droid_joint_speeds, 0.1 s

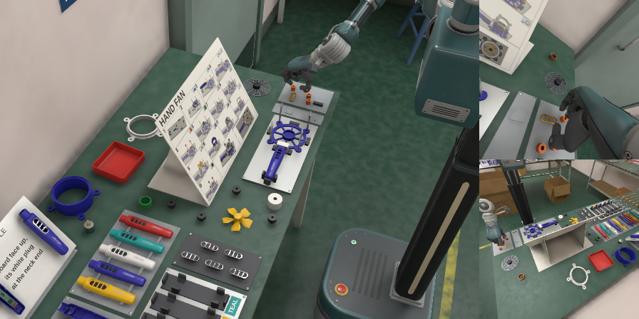R joints 82 61 -123 120 20 -60 104, 462 -229 802, 0 0 -100, 97 -24 0, 16, tips 17 24 106, 17 66 107, 6 43 74, -10 40 66, -21 39 59. Torso joints 709. Base. Camera 197 1239 1963, 20 -67 -72, -94 -34 5

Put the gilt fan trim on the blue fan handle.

[-0.15, 0.21, 0.23, -0.08, 0.02, 0.51, -0.74, 0.87, -0.005, 0.009, 0.001, 0.000, 0.000, 0.000, 0.000, 0.000, 0.000, 0.000, 0.000, 0.000, 0.000, 0.000, 0.000, -0.013, 0.000, 0.000, 0.00]
